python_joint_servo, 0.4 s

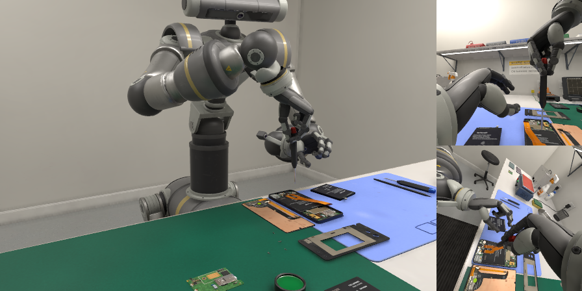R joints 88 36 -48 84 87 -86 -30, 688 -135 146, -12 -3 -99, 32 94 -7, 0, tips 11 36 103, 20 46 107, 3 38 103, -9 36 47, -18 35 43. L joints 54 13 -61 99 -60 -57 121, 694 -66 94, 81 -46 -37, -57 -45 -69, 29, tips 12 -19 104, 20 -60 106, 5 -60 105, -8 -34 56, -18 -33 50. Torso joints 164. Camera 1250 -619 298, -86 46 -23, 48 88 0
right.servo_j([1.543, 0.626, -0.840, 1.470, 1.522, -1.502, -0.520])
right.gripper.move(0.000)
right.move_thumb(0.011, 0.036, 0.103)
right.move_index(0.020, 0.046, 0.107)
right.move_middle(0.003, 0.038, 0.103)
right.move_ring(-0.009, 0.036, 0.047)
right.move_little(-0.018, 0.035, 0.043)
left.servo_j([0.939, 0.235, -1.069, 1.723, -1.039, -0.997, 2.113])
left.gripper.move(0.029)
left.move_thumb(0.012, -0.019, 0.104)
left.move_index(0.020, -0.060, 0.106)
left.move_middle(0.005, -0.060, 0.105)
left.move_ring(-0.008, -0.034, 0.056)
left.move_little(-0.018, -0.033, 0.050)
torso.move(0.164)

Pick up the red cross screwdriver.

right.servo_j([1.577, 0.625, -0.899, 1.513, 1.401, -1.451, -0.215])
right.move_thumb(0.013, 0.053, 0.095)
right.move_index(0.017, 0.031, 0.101)
right.move_middle(0.004, 0.033, 0.100)
right.move_ring(-0.009, 0.035, 0.047)
right.move_little(-0.018, 0.034, 0.044)
left.servo_j([0.869, 0.155, -1.020, 1.726, -1.095, -1.056, 2.345])
left.move_thumb(0.013, -0.019, 0.104)
left.move_ring(-0.009, -0.034, 0.055)
